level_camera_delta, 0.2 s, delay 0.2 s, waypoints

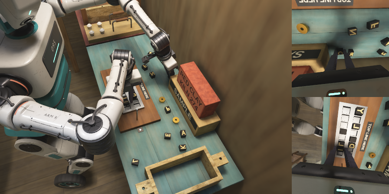R -67 792 532, 0 100 -1, 94 0 35, 33. L 147 817 712, 29 94 15, -46 0 89, 25. Base. Camera 845, 2 82 57, 100 -3 0

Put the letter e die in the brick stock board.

R550470480500510500500 L498492500500500500475 B500500500
